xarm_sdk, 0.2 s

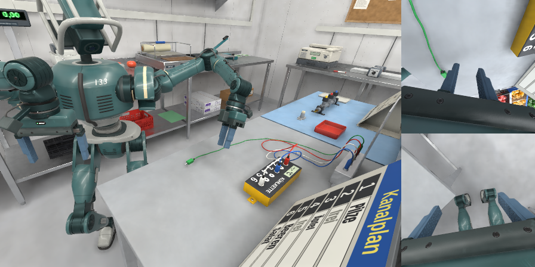R 417 8 144, 0 0 -100, 0 -100 0, 110. L 314 489 87, 35 -30 -89, 93 21 30, 34. Base. Camera 889 270 465, -85 19 -49, 19 98 6
right.set_servo_cartesian([416.5, 8.2, 143.7, -180.0, 0.0, 0.0])
right.set_gripper_position(850)
left.set_servo_cartesian([314.4, 489.4, 86.5, 161.5, 20.5, 96.2])
left.set_gripper_position(265)
base.move(0.0, 0.0, 0.0)

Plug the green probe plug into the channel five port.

left.set_servo_cartesian([308.0, 463.2, 76.1, 164.3, 27.7, 102.8])
left.set_gripper_position(269)
base.move(-0.1, 0.1, 0.0)
